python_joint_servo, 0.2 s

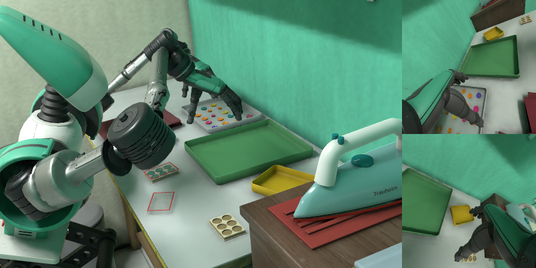R joints 136 25 -82 106 -97 96 -100, 497 12 1021, 0 0 -100, 100 0 0, 96, tips 15 -12 123, 21 106 124, 4 106 125, -13 107 122, -28 104 102. L joints 26 72 26 95 101 -92 -27, 486 448 925, -2 -15 -99, -82 57 -7, 96, tips 15 12 123, 21 -106 124, 4 -106 125, -13 -107 122, -28 -104 102. Torso joints 111. Base. Camera 421 -1155 1505, 3 91 -41, 99 -9 -11
right.servo_j([2.371, 0.441, -1.432, 1.856, -1.697, 1.677, -1.744])
right.gripper.move(0.096)
right.move_thumb(0.015, -0.012, 0.123)
right.move_index(0.021, 0.106, 0.124)
right.move_middle(0.004, 0.106, 0.125)
right.move_ring(-0.013, 0.107, 0.122)
right.move_little(-0.028, 0.104, 0.102)
left.servo_j([0.446, 1.259, 0.457, 1.658, 1.768, -1.608, -0.463])
left.gripper.move(0.096)
left.move_thumb(0.015, 0.012, 0.123)
left.move_index(0.021, -0.106, 0.124)
left.move_middle(0.004, -0.106, 0.125)
left.move_ring(-0.013, -0.107, 0.122)
left.move_little(-0.028, -0.104, 0.102)
torso.move(0.111)
base.move(0.000, 0.000, 0.000)

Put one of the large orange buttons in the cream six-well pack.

right.servo_j([2.375, 0.441, -1.429, 1.854, -1.694, 1.680, -1.745])
left.servo_j([0.633, 1.295, 0.238, 1.592, 1.792, -1.589, -0.537])
torso.move(0.109)
